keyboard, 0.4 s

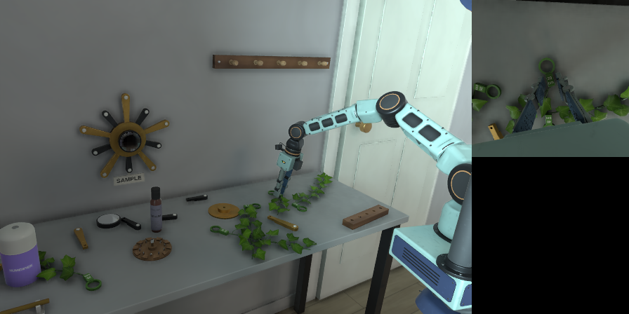R 217 607 1364, -16 98 14, 65 0 76, 28. Base. Camera 635, 2 32 95, 100 -5 0

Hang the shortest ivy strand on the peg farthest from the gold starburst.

> x14
